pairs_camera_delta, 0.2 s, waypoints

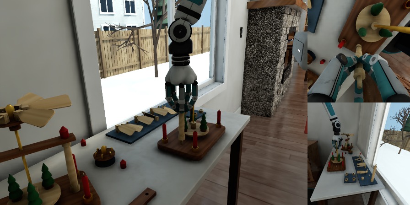R 96 18 746, 5 95 31, 53 23 -82, 12, tips 0 -13 146, 13 -4 147, 9 12 146, -9 12 146, -13 -4 147. Base. Camera 423, -5 -95 -31

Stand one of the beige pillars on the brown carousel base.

position x=+0 y=+7 z=+4 grip=-12 thumb thumb_x=+0 thumb_y=+9 thumb_z=-5 index index_x=-16 index_y=+5 index_z=-10 middle middle_x=-10 middle_y=-11 middle_z=-8 ring ring_x=+10 ring_y=-11 ring_z=-8 little little_x=+16 little_y=+5 little_z=-10
